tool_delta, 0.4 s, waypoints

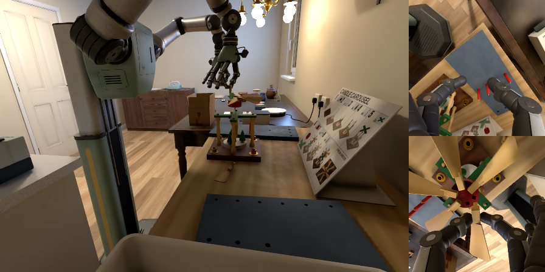R 97 72 875, -5 100 1, -79 -3 -62, 8, tips 0 -14 145, 23 82 143, 0 11 147, -23 82 143. L 90 89 1208, 1 100 0, 84 -1 54, 30, tips 0 25 145, 23 -102 129, 0 -23 147, -23 -101 130. Base. Camera 371, -2 32 95, 100 5 0

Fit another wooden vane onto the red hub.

R488482524500500484492t500505498i500500500m500492497r500500500 L499500500500500500501t500500500m500500500r500499499 B500500500
